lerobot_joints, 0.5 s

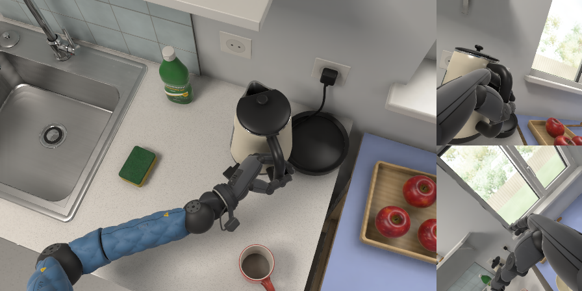R joints 68 35 -29 122 -107 59 -79, 438 -36 565, -11 98 -16, 99 11 -1, 96, tips 17 -13 122, 29 106 124, 6 107 125, -18 107 121. L joints 1 41 -3 100 -23 -23 120, 576 448 170, 85 -32 -42, -49 -77 -40, 0, tips 18 -41 120, 24 -57 122, 6 -53 121, -13 -57 121. Torso joints 506. Camera 348 194 1114, 12 38 -92, 91 -41 -5
{"right_j1.pos": 67.5, "right_j2.pos": 35.5, "right_j3.pos": -29.2, "right_j4.pos": 122.5, "right_j5.pos": -106.6, "right_j6.pos": 59.4, "right_j7.pos": -79.2, "right_grip.pos": 100, "right_thumb_x.pos": 16.8, "right_thumb_y.pos": -12.7, "right_thumb_z.pos": 121.9, "right_index_x.pos": 29.1, "right_index_y.pos": 105.9, "right_index_z.pos": 123.5, "right_middle_x.pos": 5.6, "right_middle_y.pos": 107.0, "right_middle_z.pos": 124.6, "right_ring_x.pos": -18.0, "right_ring_y.pos": 106.8, "right_ring_z.pos": 121.1, "left_j1.pos": 0.6, "left_j2.pos": 41.3, "left_j3.pos": -2.9, "left_j4.pos": 99.6, "left_j5.pos": -23.4, "left_j6.pos": -22.7, "left_j7.pos": 119.6, "left_grip.pos": 0, "left_thumb_x.pos": 17.9, "left_thumb_y.pos": -41.3, "left_thumb_z.pos": 119.8, "left_index_x.pos": 24.4, "left_index_y.pos": -56.8, "left_index_z.pos": 122.3, "left_middle_x.pos": 5.6, "left_middle_y.pos": -52.8, "left_middle_z.pos": 120.8, "left_ring_x.pos": -13.5, "left_ring_y.pos": -57.2, "left_ring_z.pos": 120.9, "t1.pos": 505.9}

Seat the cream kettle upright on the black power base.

{"right_j1.pos": 67.5, "right_j2.pos": 35.6, "right_j3.pos": -29.2, "right_j4.pos": 122.5, "right_j5.pos": -106.6, "right_j6.pos": 59.4, "right_j7.pos": -79.2, "right_grip.pos": 100, "right_thumb_x.pos": 16.8, "right_thumb_y.pos": -12.7, "right_thumb_z.pos": 121.9, "right_index_x.pos": 29.1, "right_index_y.pos": 105.9, "right_index_z.pos": 123.5, "right_middle_x.pos": 5.6, "right_middle_y.pos": 107.0, "right_middle_z.pos": 124.6, "right_ring_x.pos": -18.0, "right_ring_y.pos": 106.8, "right_ring_z.pos": 121.1, "left_j1.pos": -18.5, "left_j2.pos": 34.9, "left_j3.pos": 14.1, "left_j4.pos": 110.0, "left_j5.pos": -33.2, "left_j6.pos": -23.3, "left_j7.pos": 122.7, "left_grip.pos": 0, "left_thumb_x.pos": 15.8, "left_thumb_y.pos": -65.2, "left_thumb_z.pos": 107.5, "left_index_x.pos": 23.4, "left_index_y.pos": -45.6, "left_index_z.pos": 118.2, "left_middle_x.pos": 5.6, "left_middle_y.pos": -53.5, "left_middle_z.pos": 120.4, "left_ring_x.pos": -13.7, "left_ring_y.pos": -57.4, "left_ring_z.pos": 120.9, "t1.pos": 506.0}
